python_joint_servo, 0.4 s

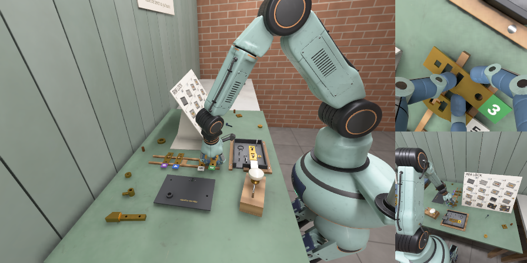R joints -9 27 118 -39 36 -48, 405 -17 25, 0 -35 -94, -1 94 -35, 23, tips 0 -15 144, 20 8 146, -20 7 145. Torso joints 274. Base. Camera 317 599 524, 21 -85 -49, -98 -21 -6
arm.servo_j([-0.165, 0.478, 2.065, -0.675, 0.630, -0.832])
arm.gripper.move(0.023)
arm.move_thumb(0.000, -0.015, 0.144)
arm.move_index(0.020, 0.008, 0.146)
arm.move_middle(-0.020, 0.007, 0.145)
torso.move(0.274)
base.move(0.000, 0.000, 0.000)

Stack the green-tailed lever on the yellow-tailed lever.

arm.servo_j([-0.165, 0.447, 2.064, -0.649, 0.656, -0.865])
arm.gripper.move(0.008)
arm.move_index(0.012, 0.007, 0.143)
arm.move_middle(-0.011, 0.006, 0.142)
